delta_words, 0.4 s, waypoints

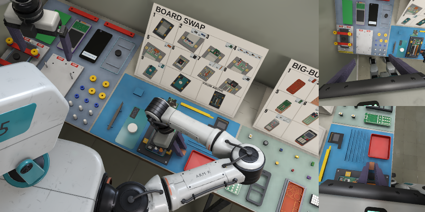R 158 1163 382, 38 91 -18, -42 0 -91, 20. L -274 863 578, 0 100 0, 98 0 -20, 128. Base. Camera 2031, 6 90 43, 100 -7 0

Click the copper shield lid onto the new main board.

R up 4 close 3 L right 0
